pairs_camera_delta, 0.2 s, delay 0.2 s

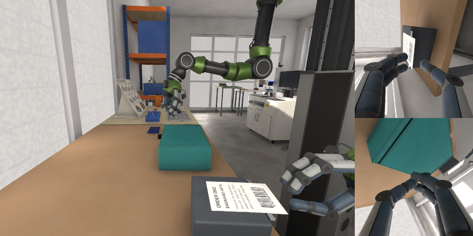R -25 -24 670, -2 88 -48, 77 -30 -57, 0, tips 0 -1 143, 12 3 146, -12 4 146. L 201 127 285, -94 32 12, 33 92 19, 23, tips 0 20 146, 12 -20 147, -12 -19 146. Base. Camera 271, 1 -97 -22

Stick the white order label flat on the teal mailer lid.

R: position x=+0 y=+0 z=+0 thumb thumb_x=+0 thumb_y=-2 thumb_z=+0 index index_x=+0 index_y=+1 index_z=+1 middle middle_x=+0 middle_y=+1 middle_z=+0 | L: position x=-35 y=+6 z=+5 rotation rx=+0.0 ry=+0.4 rz=+0.1 thumb thumb_x=+0 thumb_y=+0 thumb_z=+0 index index_x=+0 index_y=+0 index_z=+0 middle middle_x=+0 middle_y=+0 middle_z=+0 | base forward=+0 left=+0 turn_left=+0.0
